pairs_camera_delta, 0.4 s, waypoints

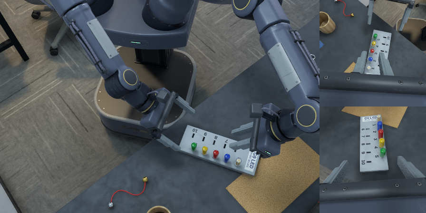R 65 61 993, 72 54 43, -37 82 -43, 110. L 188 80 870, -54 28 79, 25 -85 47, 26. Camera 974, -5 -48 -88

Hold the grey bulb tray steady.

R: position x=+0 y=+0 z=-1 rotation rx=-0.1 ry=+0.0 rz=+0.0 | L: position x=-5 y=+19 z=+33 rotation rx=-0.1 ry=+7.7 rz=+4.3
